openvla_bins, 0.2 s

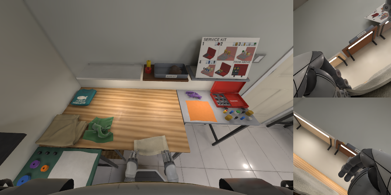R 120 417 683, -11 -18 98, -8 -98 -19, 56, tips 13 15 134, 25 87 135, 7 87 135, -11 87 131. L -74 410 724, 8 -30 95, -5 95 31, 0, tips 17 -42 135, 26 -53 135, 6 -53 136, -11 -51 132. Base. Head 0 48. Camera 838, 0 -67 -74

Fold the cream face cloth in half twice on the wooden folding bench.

125 129 128 130 127 127 137 128 128 128 128 128 128 128 128 128 128 128 128 128 122 124 123 129 129 0 128 128 128 128 128 128 128 128 128 128 128 128 128 128 128 128 128
